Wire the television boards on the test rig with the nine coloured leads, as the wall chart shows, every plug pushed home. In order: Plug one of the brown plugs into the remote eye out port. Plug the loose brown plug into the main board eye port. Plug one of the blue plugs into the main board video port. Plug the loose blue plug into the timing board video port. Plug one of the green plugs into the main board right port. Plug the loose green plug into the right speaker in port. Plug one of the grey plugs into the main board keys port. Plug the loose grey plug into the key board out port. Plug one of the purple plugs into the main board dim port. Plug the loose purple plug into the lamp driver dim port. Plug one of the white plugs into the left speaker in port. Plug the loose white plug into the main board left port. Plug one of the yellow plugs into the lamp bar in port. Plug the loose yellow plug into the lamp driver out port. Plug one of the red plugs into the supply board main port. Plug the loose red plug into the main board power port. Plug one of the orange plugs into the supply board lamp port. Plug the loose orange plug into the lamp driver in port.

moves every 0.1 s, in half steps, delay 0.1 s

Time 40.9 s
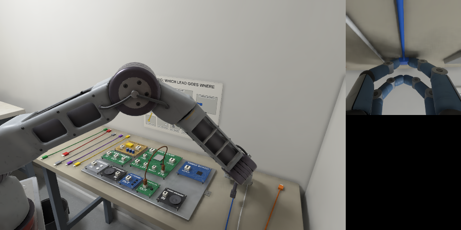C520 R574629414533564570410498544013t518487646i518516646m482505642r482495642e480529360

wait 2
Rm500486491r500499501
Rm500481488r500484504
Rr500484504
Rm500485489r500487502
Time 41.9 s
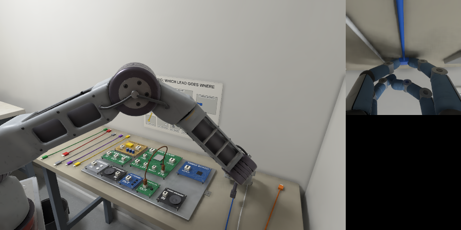C520 R574629414533564570410498544013t518487646i518516646m482484626r482477647e480529360

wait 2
Rm500498493r500513499
Rr500520493
Rm500498493r500520492
Rm500499495r500520491
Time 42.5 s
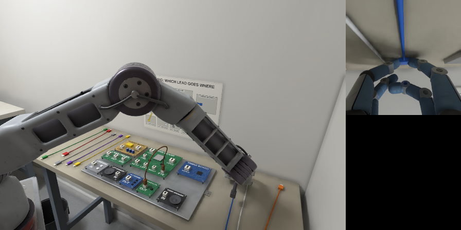C520 R574629414533564570410498544013t518487646i518516646m482481617r482485645e480529360

Rr500518491
Rr500517492
Rr500515492
hold
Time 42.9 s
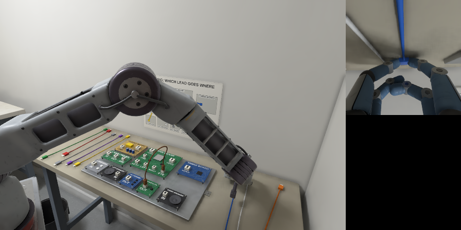C520 R574629414533564570410498544013t518487646i518516646m482485615r482495640e480529360

hold
hold
hold
hold
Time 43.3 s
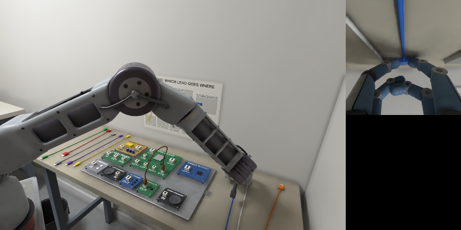C520 R574629414533564570410498544013t518487646i518516646m482485615r482496639e480529360

R499498499
R497488497
R496472493500500497500
R495456491
R495442488503500497500
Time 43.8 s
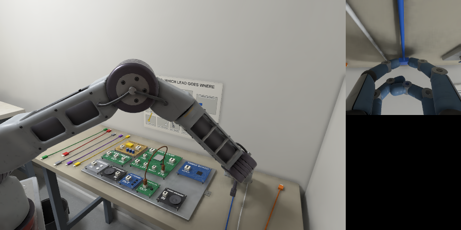C520 R573626413533564570410499544013t518487646i518516646m482485615r482496639e479527360

R495430488504498499500
R495412486507492499500
R492396486510484502500
R492376486508478503500
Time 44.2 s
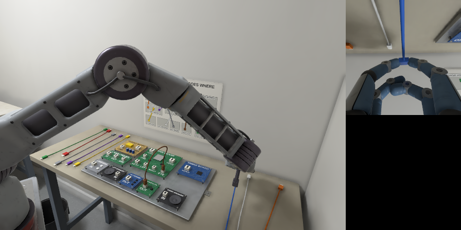C520 R572611411532561573409499541013t518487646i518516646m482485615r482496639e475519357

R493366487507474505500
R490364493503472503500
R489376494498474504500
R486396499494476503500
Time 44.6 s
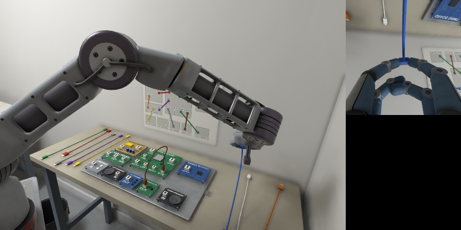C520 R569584409517559579403495524013t518487646i518516646m482485615r482496639e471513353

R486418499491478505500
R484444501490478507500
R483464502487480509500
R483484511483478511500
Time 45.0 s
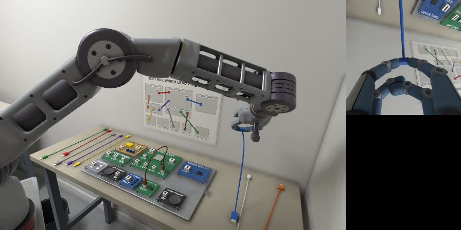C520 R566569409503564576401493509013t518487646i518516646m482485615r482496639e470512353

R484492518478476509500
R484500533474470502500
R481496545472462493500
R479496557474450483500
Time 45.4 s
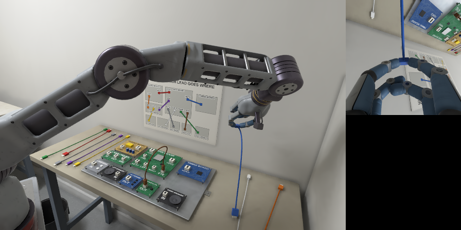C520 R562568413488576564401490493013t518487646i518516646m482485615r482496639e475519358

R476496563478442476500
R469494567485440475500
R460494566492444477500
R455498558496454484500
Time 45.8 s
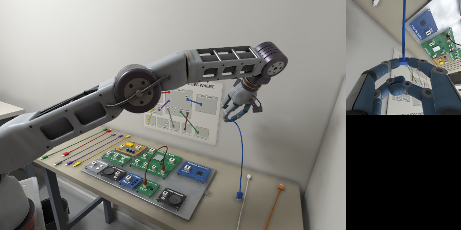C520 R556567425479586546410501456013t518487646i518516646m482485615r482496639e479531370

R450502549500466492500
R449512533503480497500
R444518516506492500500
R445524496510500499500
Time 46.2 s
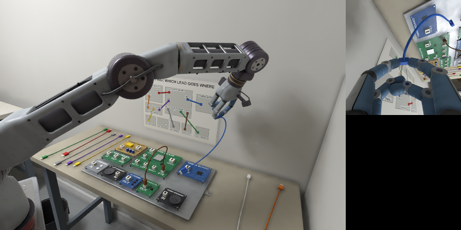C520 R546568433475587542422507438013t518487646i518516646m482485615r482496639e474524376

R446530482513506496500
R449532474519510491500
R452532471522512485500
R454532471525514477500
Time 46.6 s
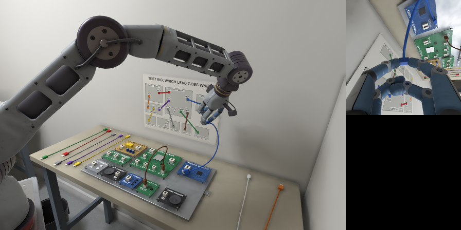C520 R536574430480583552419516443013t518487646i518516646m482485615r482496639e461505371

R457532474525516468500
R458532481521518461500
R459532488516520458500
R460532498507518455500
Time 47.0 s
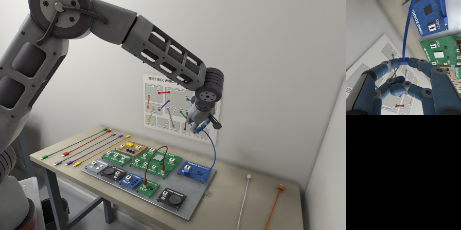C520 R528580426505575566421543457013t518487646i518516646m482485615r482496639e446490363

R461532508500514453500
R464532517488512451500
R467534520472510452500
R468536521448508453500
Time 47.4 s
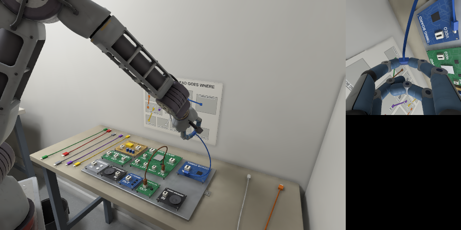C520 R522586428535569563435566463013t518487646i518516646m482485615r482496639e433483362

R472536523433506453500
R474538524421504456500
R474544524418502461500
R472546523420502478500
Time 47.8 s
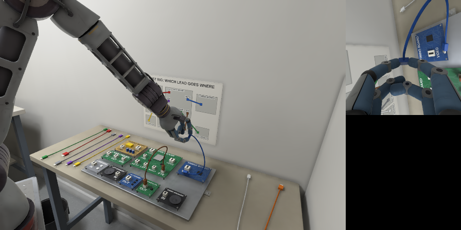C520 R517594432560576527453560435013t518487646i518516646m482485615r482496639e424481371

R478544523428502493500
R478548523430506510500
R478550523433510521500
R475552523448512523500
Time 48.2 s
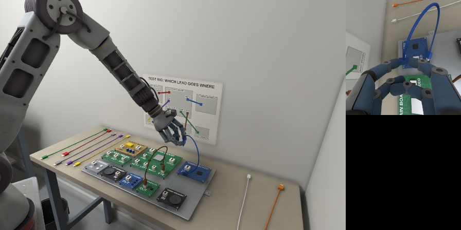C520 R511603435561578487453522415013t518487646i518516646m482485615r482496639e426488389

R477548519468510516500
R480546513
R484542512
R487538509
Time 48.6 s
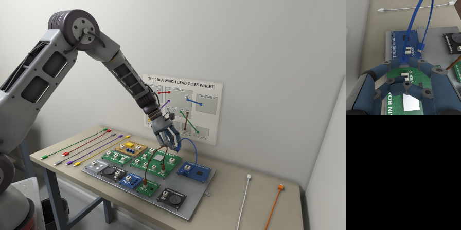C520 R506613438553579468447501415013t518487646i518516646m482485615r482496639e430498403

R490532509499500501500
R491526508497498503500
R494518505
R497508503
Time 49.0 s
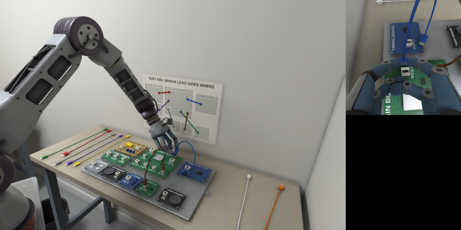C520 R504619440552579467448499415013t518487646i518516646m482485615r482496639e431502407

hold
hold
R500500500501500501500
R497502500
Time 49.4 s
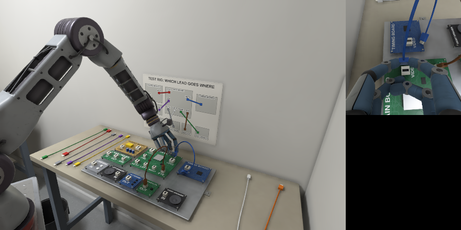C520 R504620440552579467448499415013t518487646i518516646m482485615r482496639e431503407

R493502501501500504500
R489504502503500506500
R489504502504500507500
R490504501503500506500
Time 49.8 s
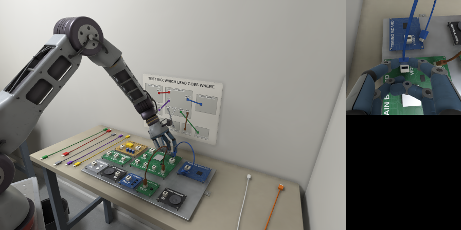C520 R502621440550581468448499415013t518487646i518516646m482485615r482496639e431502407

R493502501501500504500
R496504501
R499508501501500501500
R500510500
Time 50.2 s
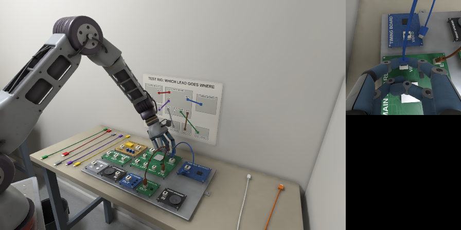C520 R501622440548582469448498415013t518487646i518516646m482485615r482496639e431502406

R500508500
R500508500503500503500
R500508500504500507500
R500506500504500507500
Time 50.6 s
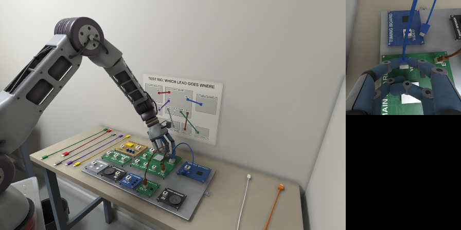C520 R501623441547583470448499415013t518487646i518516646m482485615r482496639e432502407

R499508501504500507500
R497510500505500509500
R497510500505500509500
R499512501505500509500
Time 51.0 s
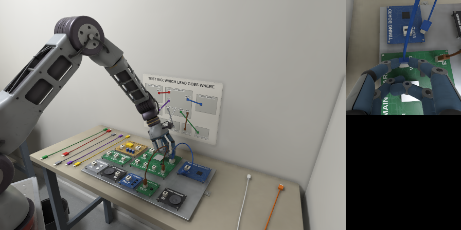C520 R501624441542586473448499415013t518488646i518516646m482485615r482496639e433502405

R499514501505500509500
R500514500505500509500
R499516499505500509500
R500518497
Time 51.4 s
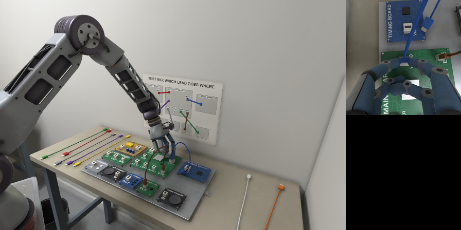C520 R500624441539589475448499415012t518488646i518516646m482485615r482496639e433501404

R499520499
R500518500
R500518500
R499520499
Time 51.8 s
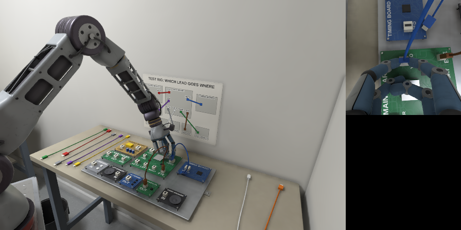C520 R500625441538589476448499415012t518488645i518516646m482485615r482496639e434502404

R499524499
R499526499
R499526499r500516492
R499526499
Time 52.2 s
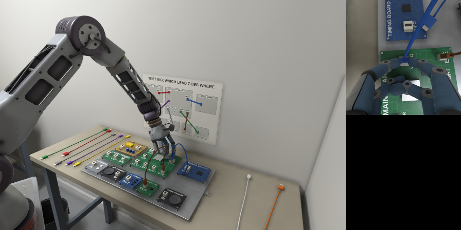C520 R500625441538589476448499415012t519488645i518517646m482485615r482496638e434502404

R499524499r500516492
R499512499
R499502499
R499500499
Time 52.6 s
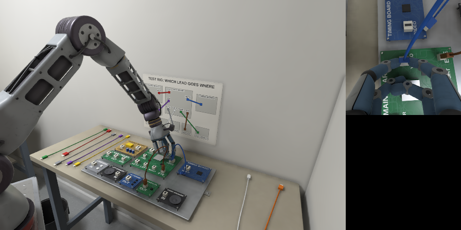C520 R500625441538589476448499415012t519488645i518517646m482486615r482497638e434502404

hold
hold
hold
hold
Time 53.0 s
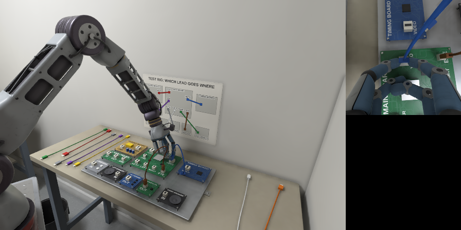C520 R500625441537590476448499415013t518488645i518516646m482486615r482497638e434502404

Rt500532479i500452466
Rt500499498i500489494
Rt500488498i500512500
Rt500484498i500511499
Rt500484497i500513500
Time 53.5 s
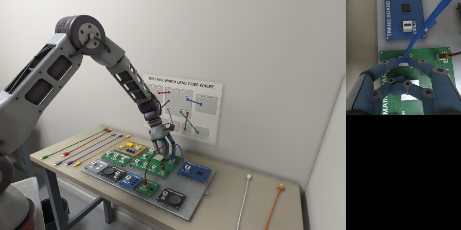C520 R500625441537590476448499415017t519484645i518517645m482486615r482497638e434501404

Rt500503498i500506501
Rt500513498i500499501
Rt500516499i500496501
Rt500510499i500495500
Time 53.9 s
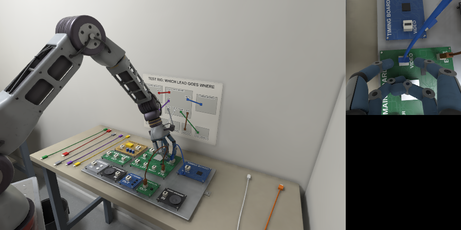C520 R500625441537590476448499415034t519478642i518528646m482486615r482497638e434502404

Ri500497500
Rt500509494
hold
hold
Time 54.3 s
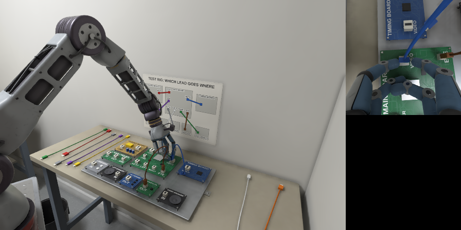C520 R500625441537590477448499414021t519487641i518524646m482486615r482497638e434502404

Rt500508494
Rt500508493
Rt500509493
R494490500t500472510i500487496m500526530r500497504
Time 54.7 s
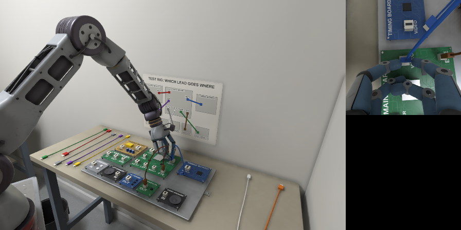C520 R500625441537590477449499414017t518490638i518523646m482486615r482498638e434502404

R489474502t500468512i500469486m500515527r500514495
R483450511501504499500t500486509i500455472m500501517r500530480
R480430516503506497500t500513497i500460471m500485495r500543465
R481402518513514493500t500522494i500482487m500491495r500534471
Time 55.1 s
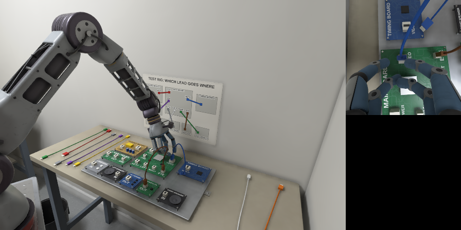C520 R498621442537590476448499415019t518465648i518500637m482494632r482489646e432499402

R485378514525526488500t500515494i500505508m500492497
R494364508536542486500t500463501i500551526m500540517r500478502
R504368504545556483500t500465502
R511394498549572485500t500472501
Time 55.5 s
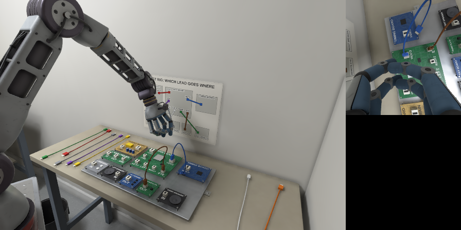C520 R495598445539590484435515426000t518477646i518489631m482494630r482489644e422488393

R516436494549582491500t500492498
R522472488547590498500t500497500m500505501r500497500
R525488485545592499500t500498499m500501500
R525492483542592502500t500503500
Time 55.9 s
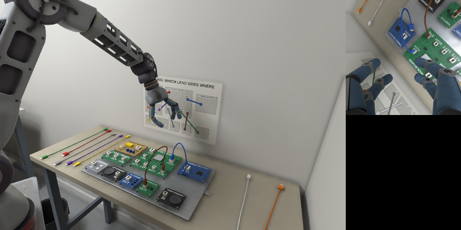C520 R498582444539592493410537479067t518447647i518530646m482531647r482469647e418483384

R523494481541592503500t500508500
R522494477539594504500t500510500
R521496475539596504500t500511500
R521496473538596506500t500511500
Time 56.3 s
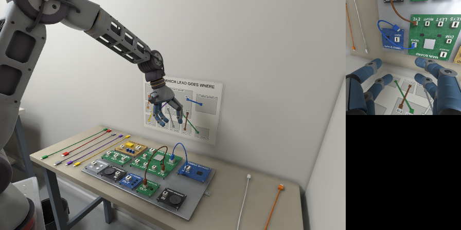C520 R503581440534594496418531548062t518453647i518531646m482531647r482469647e421483381

R518498470537596507500t500511500
R515498469534594507500t500506499i500491498m500491498r500509498
R514500468534596507500t500521495i500469489m500469489r500531489
R511500468532596508500t500502500i500501500m500501500r500499500
